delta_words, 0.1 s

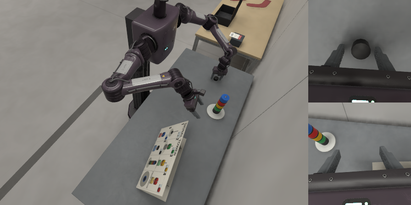R 281 815 467, 61 76 -22, -35 0 -94, 85. L 580 1119 969, 0 100 0, 99 0 -16, 65. Base. Camera 1937, 2 85 53, 100 -3 0

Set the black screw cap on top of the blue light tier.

R right 0 L right 2 away 3 close 40 B500500500
